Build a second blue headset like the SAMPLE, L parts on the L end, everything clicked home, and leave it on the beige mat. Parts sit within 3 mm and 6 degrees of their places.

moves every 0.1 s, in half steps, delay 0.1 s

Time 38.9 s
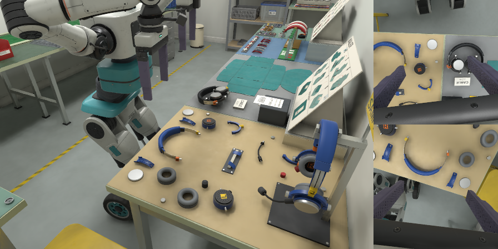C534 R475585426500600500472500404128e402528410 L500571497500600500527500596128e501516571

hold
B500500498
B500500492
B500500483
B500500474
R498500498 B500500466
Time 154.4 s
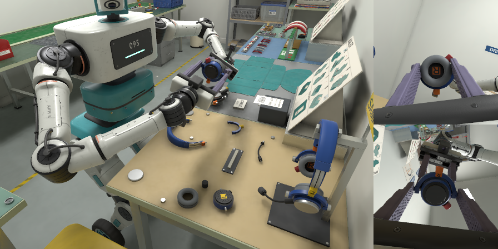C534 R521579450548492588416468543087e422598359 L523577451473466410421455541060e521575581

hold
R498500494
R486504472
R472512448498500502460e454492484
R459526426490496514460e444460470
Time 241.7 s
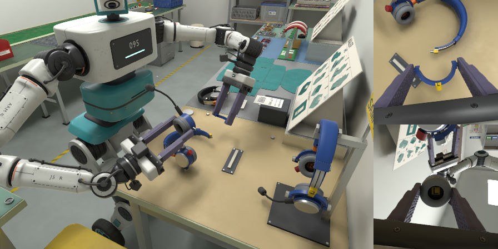C534 R496602401574476563433478571060e374595360 L528623440460585466460517590087e541574536

L456454442478480554500e494534498
L456454442478482554500
L454452440480484554500
L449452434482486556500
L445450428484488556500
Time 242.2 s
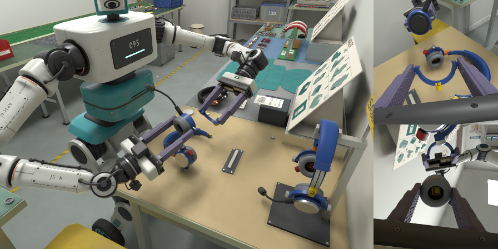C534 R496602401574476563433478571060e374595360 L515609424433547443438507578087e539584534

L441454428486492548500
L439462430490496534500
L450480444494498518500
L462498462
L480504482
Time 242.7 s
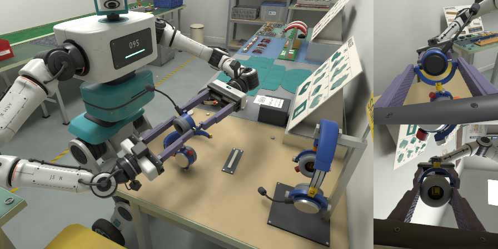C534 R496602401574476563433478571060e374595360 L501600406425518436434492575087e535596522

hold
hold
L498500498
L496500494
L496502492
L494502492
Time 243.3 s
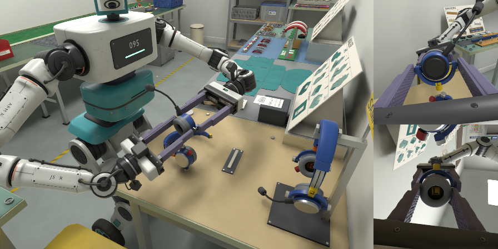C534 R496602401574476563433478571060e374595360 L499601404425518436434492575087e534596520

L490502492
R500500502 L488504492
R504498506 L486504492
R508494512 L480504492
R512488520502498498500 L470506488500504502500
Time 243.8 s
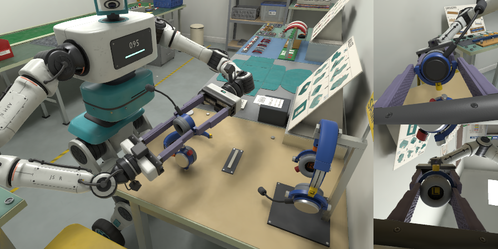C534 R496602401574476563433478571060e374595360 L497601402426518436434492575087e534597519

R516486526 L462506484e498500482
L462508484
R516486526
hold
L464506484500504500500
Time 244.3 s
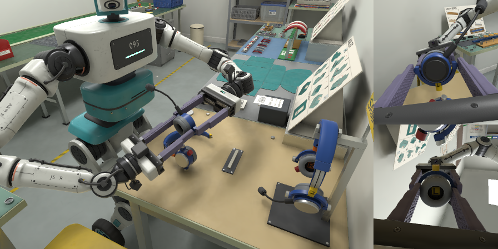C534 R496602401574476563433478571060e374595360 L497601402425518436434492575087e534596519

R516488522 L464506486
R510490518500498498500 L472506488
R506494510 L482504492500502500500
R504498506500498500500 L490502496
R502500502500500500500 L498502498500500500510
L500500500
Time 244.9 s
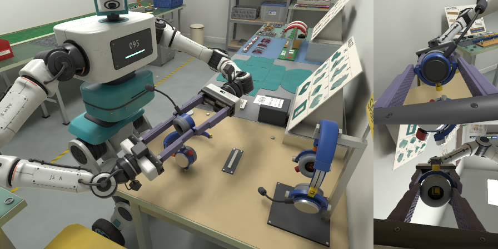C534 R496602401574476563433478571060e374595360 L496601402426518436434492575087e534596519

hold
hold
L504500502
L524498518
L550498538500500496460
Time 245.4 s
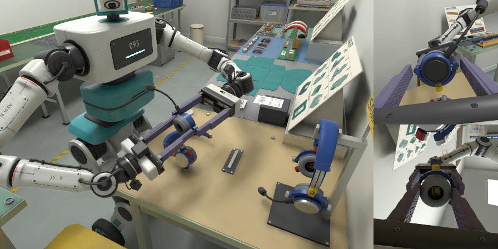C534 R496602401574476563433478571060e374595360 L497601402425518436434492575097e534596519

L574508549502502482460
R502502502496500500500 L590516553502506466460
R514512522482500500500 L594524551504510454460
R528520544464502498500 L592530547506514446460
R534524554448500496500 L588532543508516442500
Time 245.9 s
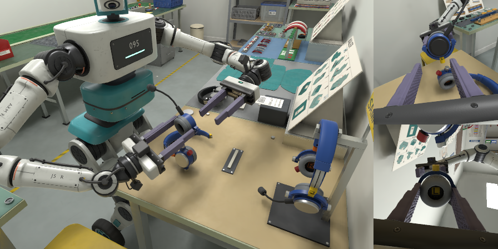C534 R498603405574482565433486573060e376596359 L520605416430540440438509578057e539585525

R534526554436496497500 L582532537508520442500
R532524550434492495500 L576532535510524444500
R530524546434490495500 L574532533512524446500
R530522544434486495500 L576532533514526446500
R528520544436482495500 L576534533516530448500
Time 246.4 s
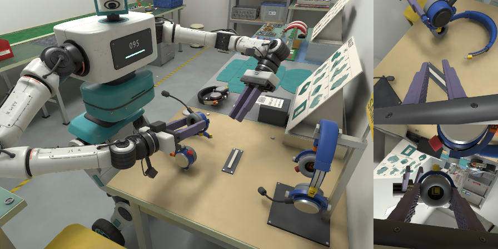C534 R506610418570515569430527566060e386590354 L540613425448573456463528589027e540575521

R528522544436476495500e590444479 L576536533518532450500
R530524544438474495500 L578536535520532452500
R532524544440472496500 L584540537522534454500
R534524548444470496500 L588544537524534456500
R532522546456472498500 L588548537524532462500
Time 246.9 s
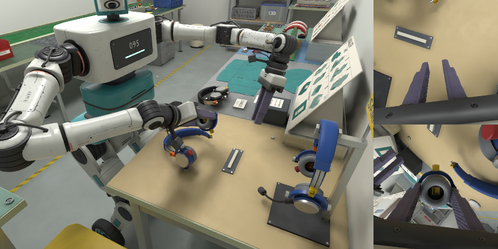C534 R515616431556552564422558521060e411577350 L562623435479596482505519598027e540566513

R526518538470478500500 L584550535522528470500
R516510522484488498500 L564548525514516482500
L540542516506506492500
L518524508
L504508502
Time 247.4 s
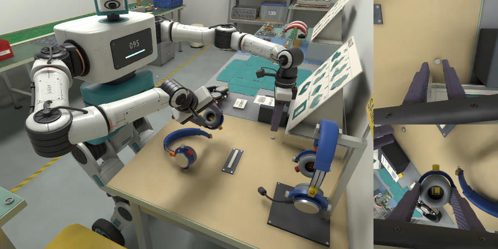C534 R521620439547567557421561493060e429573354 L581636444499600500527500596027e537567504

hold
hold
L502528498
L502552498498500500500
L500550498
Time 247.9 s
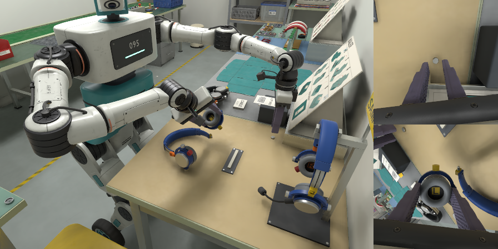C534 R520620439547567558421561493060e429573354 L582639444500600500527500596027e537569504

L502534500
L500518500
hold
hold
L500498500500500498472
